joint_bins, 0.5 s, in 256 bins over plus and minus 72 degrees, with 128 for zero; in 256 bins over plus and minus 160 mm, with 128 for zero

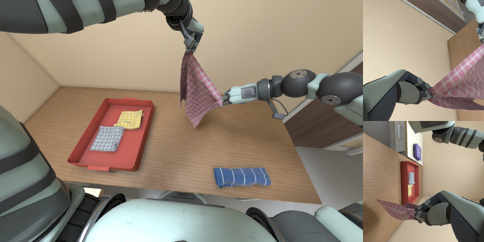R joints 135 63 60 117 27 -32 -128, 462 -131 301, 53 30 -79, -32 94 15, 0, tips 15 35 105, 21 42 105, 4 32 102, -8 36 46. L joints 162 0 30 84 11 -33 -34, 562 15 435, 28 15 -95, -72 69 -10, 0, tips 13 -34 105, 22 -40 105, 6 -39 106, -8 -36 47. Torso joints 715. Base. Head 5 55. Camera 126 5 638, 57 5 -82, 9 -100 0

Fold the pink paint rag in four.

125 123 136 132 132 133 154 0 128 128 128 128 128 128 128 128 128 128 128 128 142 136 132 141 129 126 132 0 128 128 128 128 128 128 128 128 128 128 128 128 128 128 128 128 128 128
